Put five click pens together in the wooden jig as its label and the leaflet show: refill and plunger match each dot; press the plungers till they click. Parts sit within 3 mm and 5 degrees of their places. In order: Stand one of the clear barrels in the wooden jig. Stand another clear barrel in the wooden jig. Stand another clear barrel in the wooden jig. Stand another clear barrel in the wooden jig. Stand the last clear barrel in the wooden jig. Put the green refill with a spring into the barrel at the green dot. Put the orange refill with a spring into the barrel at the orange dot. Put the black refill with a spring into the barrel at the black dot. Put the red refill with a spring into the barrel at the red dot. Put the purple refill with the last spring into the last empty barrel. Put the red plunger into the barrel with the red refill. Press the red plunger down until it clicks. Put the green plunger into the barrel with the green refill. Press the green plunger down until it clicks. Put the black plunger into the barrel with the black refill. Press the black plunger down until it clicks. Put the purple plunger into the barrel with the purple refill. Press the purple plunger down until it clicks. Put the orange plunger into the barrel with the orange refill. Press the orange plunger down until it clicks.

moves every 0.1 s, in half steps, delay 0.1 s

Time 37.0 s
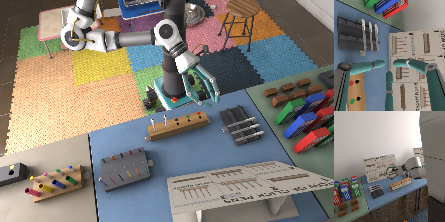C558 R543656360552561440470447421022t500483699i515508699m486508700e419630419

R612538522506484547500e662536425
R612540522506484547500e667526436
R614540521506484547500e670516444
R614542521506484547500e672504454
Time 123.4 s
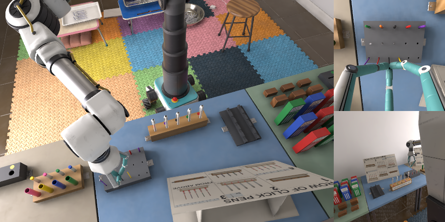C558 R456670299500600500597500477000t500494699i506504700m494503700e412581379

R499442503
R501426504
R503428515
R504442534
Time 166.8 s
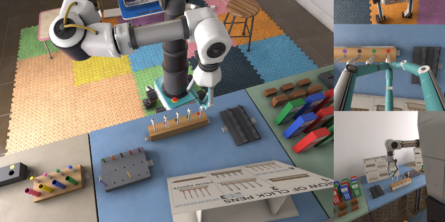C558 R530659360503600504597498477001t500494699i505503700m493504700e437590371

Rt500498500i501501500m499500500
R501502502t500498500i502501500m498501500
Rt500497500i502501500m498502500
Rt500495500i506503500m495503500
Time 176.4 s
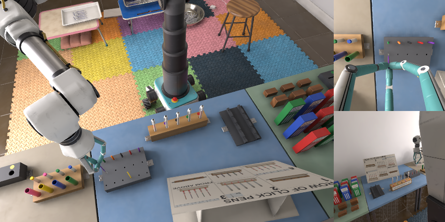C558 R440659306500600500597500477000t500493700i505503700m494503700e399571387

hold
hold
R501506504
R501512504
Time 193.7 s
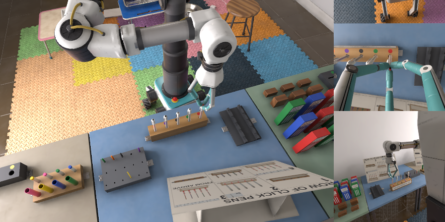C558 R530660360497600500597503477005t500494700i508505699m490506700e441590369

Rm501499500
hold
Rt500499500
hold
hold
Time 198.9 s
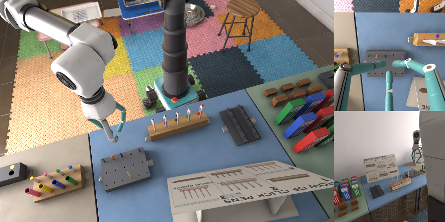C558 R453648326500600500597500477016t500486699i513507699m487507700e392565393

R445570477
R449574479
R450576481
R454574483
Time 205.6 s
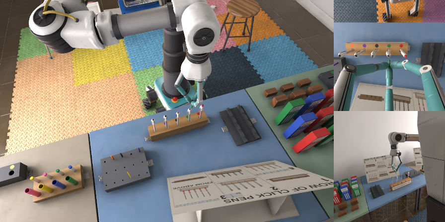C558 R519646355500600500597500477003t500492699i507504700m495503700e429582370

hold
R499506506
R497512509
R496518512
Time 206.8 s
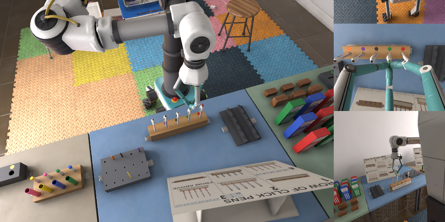C558 R518652356500600501597500477003t500492699i507504700m495503700e428585372

hold
hold
hold
hold
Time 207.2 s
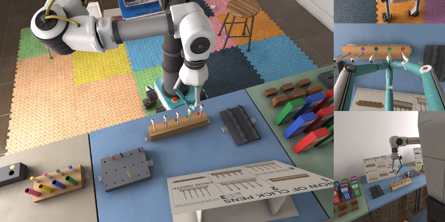C558 R518653356500600500597500477003t500492699i507504700m495503700e428585372

R501502504i497497499m503498499
R501510504497500499500
R501520504
R501526504494500499500e491498504
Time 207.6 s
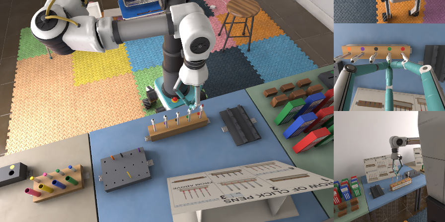C558 R518654357501600500597499477003t500492699i507504700m494503700e428586372

R502528506494500499500e491498504
R502530506492500498500
R502528506i497498499m502499499
R501520504t500501500i499499500m501500500
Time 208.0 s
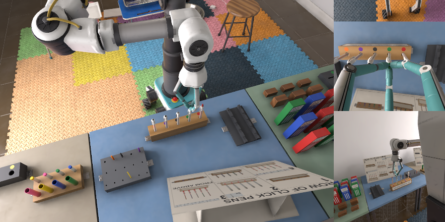C558 R519658357501600496597498477003t500492699i507504700m494503700e427587373

Rt500499500i501500500m499500500
Rt500498500i501501500m499501500
Rt500498500i502501500m498501500
Rt500498500
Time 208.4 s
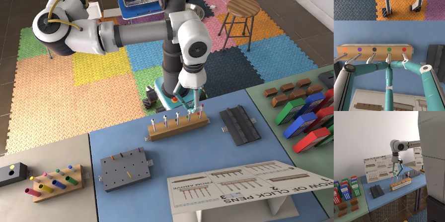C558 R518660357501600496597498477006t500490700i509505700m493504700e427588374

Rt500499500m497502500
hold
hold
hold
R501492502
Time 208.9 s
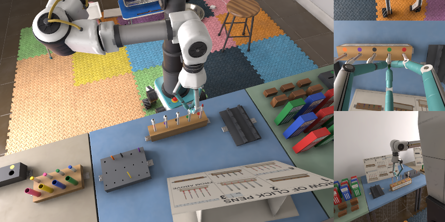C558 R518660357501600496597498477010t500489700i510505700m490506700e427588374

R501482502503500501500
R502476499507500503500
R502478499509500503500t500503500i496498499m504498499
R502484499t500505500i494497499m506497499
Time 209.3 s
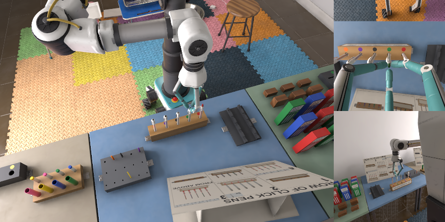C558 R518657357501600498597499477010t500489700i510505700m490506700e428586373

Rt500505500
R501498502t500505500i496498500m504497500
R501504502t500503499i497498499m503498499
R501514502t500505498i493496498m506496498
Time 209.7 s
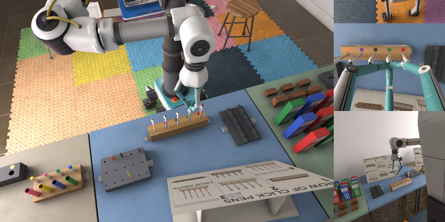C558 R518655357500600500597500477000t500494700i506503700m494503700e428586372

R501526502t500506498i493496497m507496497
R499536503
R501534502
R501492502t500508497i490494496m510494496
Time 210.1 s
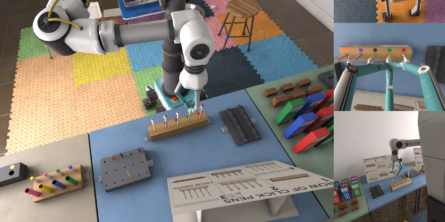C558 R518659357500600500597500477000t500495700i505503700m495503700e428588373

R501448504
R499442503i490494496
Rt500509497i488493495m510494496
R499488503t500510496i487492494m512493494
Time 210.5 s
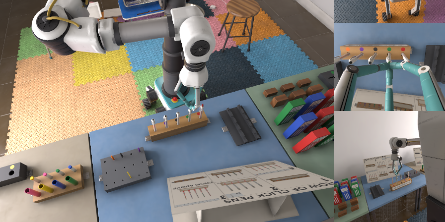C558 R519654356500600500597500477000t500495699i505503700m496502699e428585372

Rt500511496i485491494m514492494
Ri485491493m514491493
Rt500511495
hold
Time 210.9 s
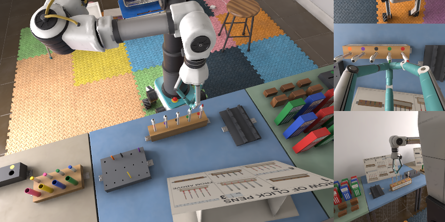C558 R518652357500600500597500477000t500495699i504503700m496502699e428585372

R501486502t500508497i489494495m510494495
R498462501t500504499i494497498m506497498
R480448492t500503499i496497498m504498498
R450456476t500498499i501500499m499501499
R417474460t500493500i506503500m494504500
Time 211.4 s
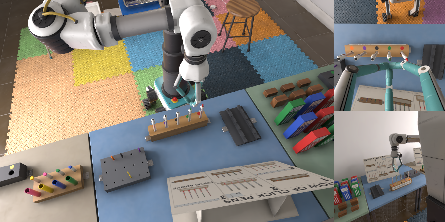C558 R517646356500600500597500477000t500494699i505503700m495503700e425581372

R393490447t500491500i508504500m492505500
R381498444e407454542
R378502439t500498500i502502500m498501500e411452544
R378502439
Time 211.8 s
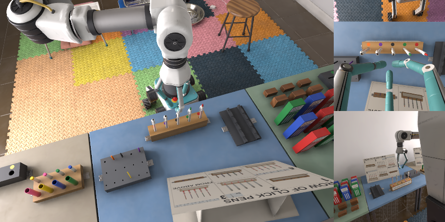C558 R499644347500600500597500477017t500485699i513507700m487508699e411575378

R378502439
R377504441
R377506441
R387516445
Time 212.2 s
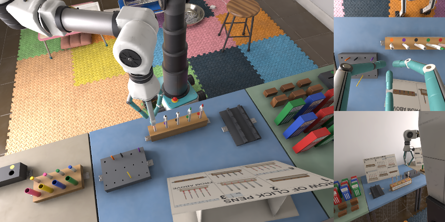C558 R479644336501600501597500477016t500485699i512508700m488507699e400570386

R403532450
R423554463
R441570470
R454582479
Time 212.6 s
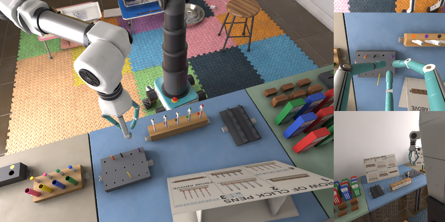C558 R462650328501600501597500477016t500485699i512508700m488507699e395569390

R458586481
R463586484
R464580483
R472564488
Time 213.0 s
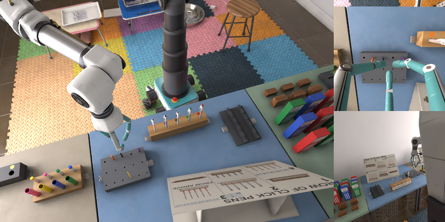C558 R455664324500600501597500477016t500485699i512508700m488507699e396572391

R482540495
hold
hold
hold
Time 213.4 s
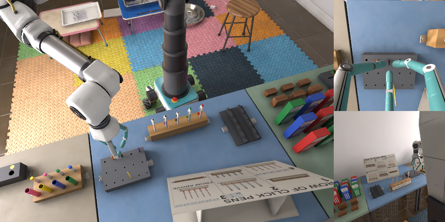C558 R452671323500600501597500477016t500485699i512508700m488507699e396574391

R502516499
R504530495e509502492
R504538495
R505534497
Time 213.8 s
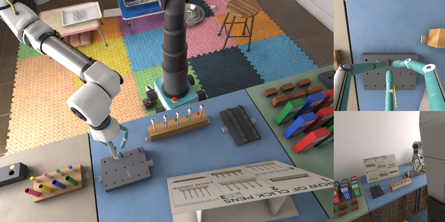C558 R452674322500600500597500477016t500485699i512508700m488507699e397575390

R503532501
R501528502
R499520503
hold
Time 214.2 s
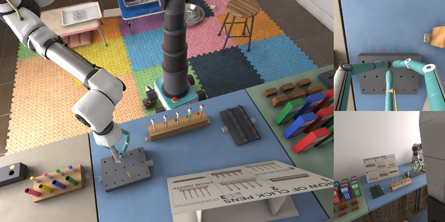C558 R453678322500600500597500477016t500485699i512508700m488507699e398576389

hold
Rt500502500i498498500m502499500
Rt500504500i496497500m504497500
Rt500504500i496497500
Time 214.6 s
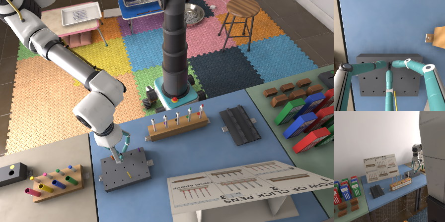C558 R452680322500600500597500477013t500487699i511506700m489507699e398577389

Rt500504500i495497500m504497500
Rt500504500i495498500m504498500
Rt500504500i495498500m504498500
Rt500501500i498499499m502499499
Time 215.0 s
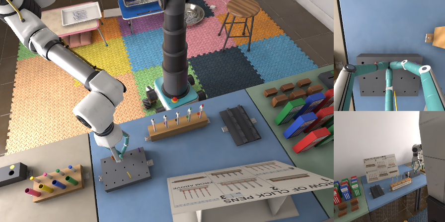C558 R452680322500600500597500477003t500492700i506504700m493504700e398577389

Rt500502499i496497498m504498498
hold
hold
R502478503i496498498
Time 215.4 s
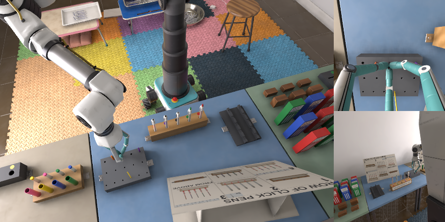C558 R452680322500600500597500477002t500492699i506503700m493504699e398577389

R502454503
R501418502
R502396503
R513380508
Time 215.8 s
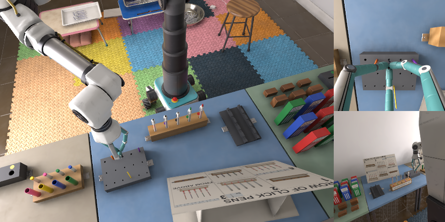C558 R453669322500600500597500477002t500492699i506503699m493504699e396573390

R529380517
R557398533
R585424549
R605454561
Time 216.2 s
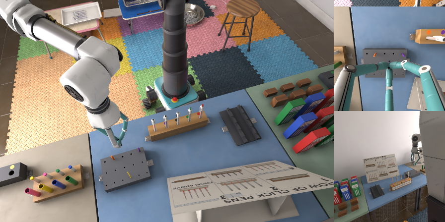C558 R460651326500600500597500477002t500492699i506503699m493504699e395569390

R616472563e533504467
R620480565e541512464
R621484567e546514461
R620484568e550516460
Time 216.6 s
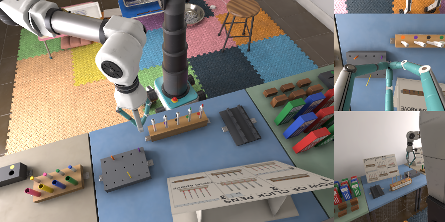C558 R477647335500600500597500477002t500492699i506503699m493504699e400570386

R617488568i497499499m503497499e556520459
R607490560
R595496553
R582504545
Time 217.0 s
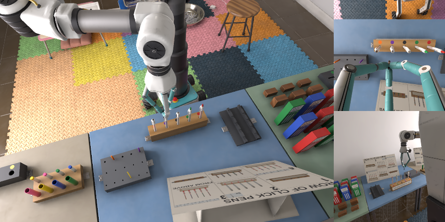C558 R498644346500600500597500477002t500492699i506503699m493503700e412576378

R570510542
R549510529
R526508516
hold
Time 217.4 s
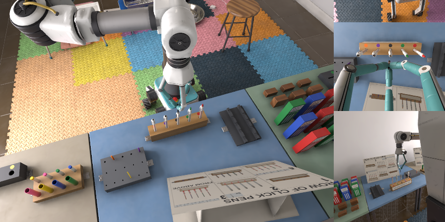C558 R508646351500600500597500477002t500492699i506503699m493503700e419579374

hold
hold
R499506506
R500512510
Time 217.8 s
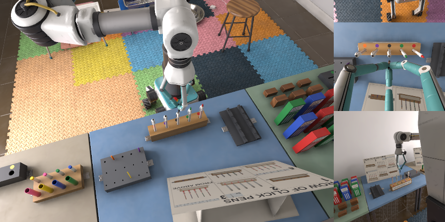C558 R508646351500600500597500477002t500492699i506503699m493503700e419579374

R497516514
R497518514
R498520508
R499522506
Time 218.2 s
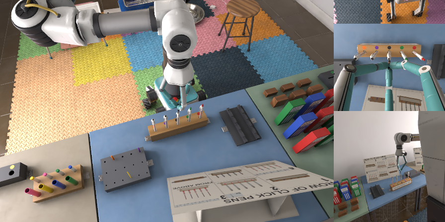C558 R507649353500600500597500477002t500492699i506503699m493503700e418580375

R499524503
R501524502
R502518503
hold
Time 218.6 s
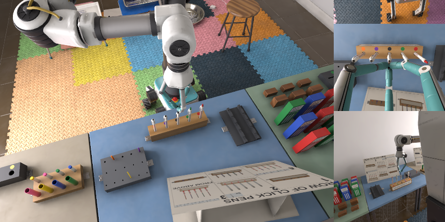C558 R507652353500600500597500477002t500492699i506503699m493503700e418582376

hold
hold
R499510503498500501500
R499520503
R501528504i498498499m504499498
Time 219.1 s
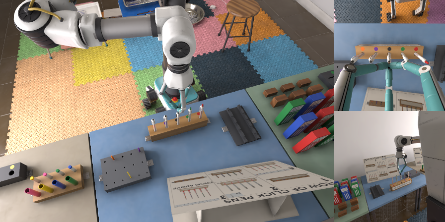C558 R507654353500600500597500477002t500492699i506503699m493503700e418582376

R502530503498500501500
R502528503
R502526503i498499499m502498499
R501520504497500499500t500501500i499500500m501499500
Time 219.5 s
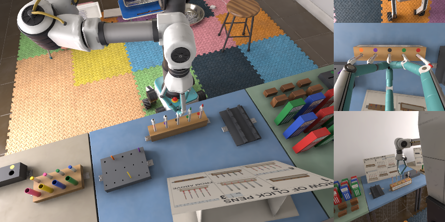C558 R507658353499600499597501477003t500492699i507503700m494504699e419584376

Rt500499500i500501500m499500500
Rt500498500i501501500m499501500
Rt500498500i502501500m498501500
hold
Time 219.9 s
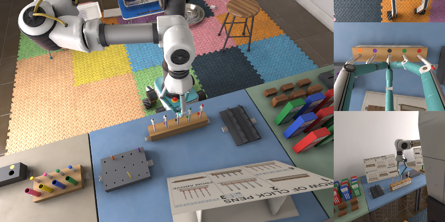C558 R507660354500600498597500477006t500490699i508504700m492505699e419585377

Ri502501500
hold
Rm499500500
hold
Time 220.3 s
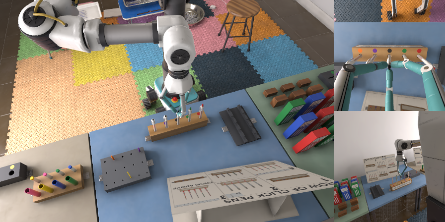C558 R507660354500600498597500477008t500489700i509505700m491505699e419585377

hold
R501490502
R501482502502500499500
R502476499
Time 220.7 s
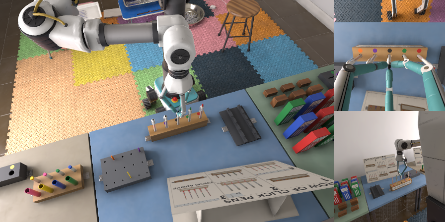C558 R507658353500600498597500477009t500489700i510505700m491505699e418584377

R500478500504500499500
hold
hold
R501498502
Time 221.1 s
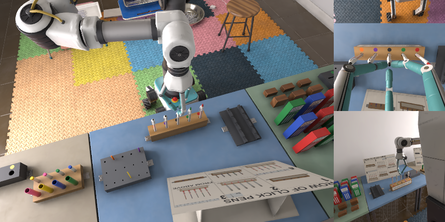C558 R507656353500600500597500477009t500489700i510505700m491505699e418583376

Rt500503500i497499500m502499500
Rt500505500i495497500m504498500
Rt500505500m504498500
Rt500505500i495497500m504498500
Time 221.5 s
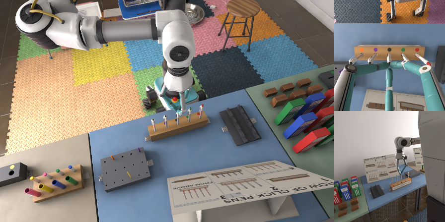C558 R507655353500600501597500477001t500493700i506503700m494504700e418583376

Rt500501499i498499499m501499499
Rt500505498i493496497m506496498
R501504502t500506498i492495497m507496498
R501514502m507496498
R502524503i493496497
R502536503
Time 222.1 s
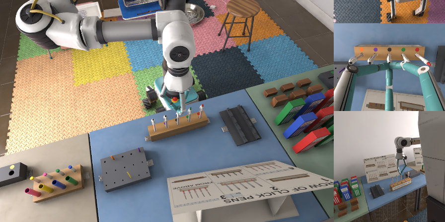C558 R507656353500600501597500477000t500495700i505503700m495503700e419584376

R502534503e497498502
R499494503t500508497i490494496m510494496
R499450503m508495496
R498444501
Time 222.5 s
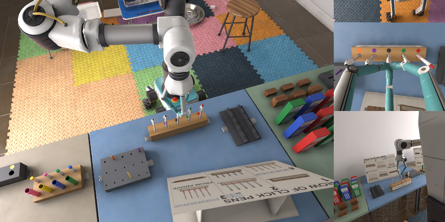C558 R507658353500600500597500477000t500495699i504503700m496502699e419583376

Rt500508497i489493495m509495496
R499486503t500509496i488492494m511494495
Rt500510496i486491494m512493495
Rt500511496i485491493m514492494
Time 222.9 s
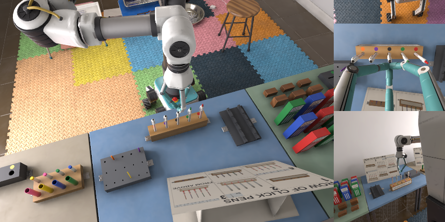C558 R507652353500600500597500477000t500495699i504503700m495503699e418581376

Rt500512496
R501486502
R501462502t500508497i489493495m510494496
R484450491t500506498i491494496m508495497
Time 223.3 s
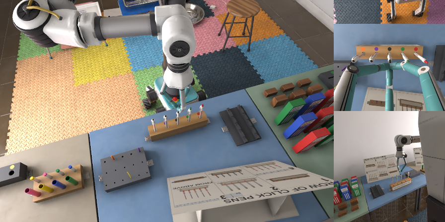C558 R507650353500600500597500477000t500496699i504503700m495503699e418580376

R457456473t500499499i498498498m502499498
R425474455t500492500i506503500m495503500
R405490439t500490500i508505500m492505500
R393498430i507504500
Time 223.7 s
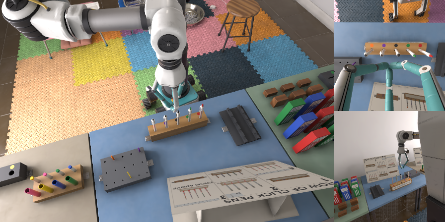C558 R497644347500600500597500477010t500488699i509506700m491506699e411575378

R390504428t500498500i503501500m497502500
R396514433
R410532443
R431552456498500501500
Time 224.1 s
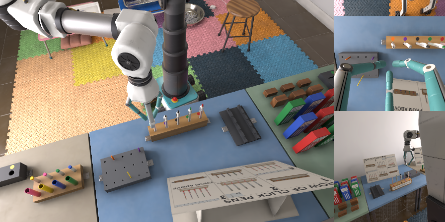C558 R479646335500600501597500477016t500486699i512507700m487508699e402572384

R448570468
R464582479e493504507
R471588483e498508504
R476588487e497514507
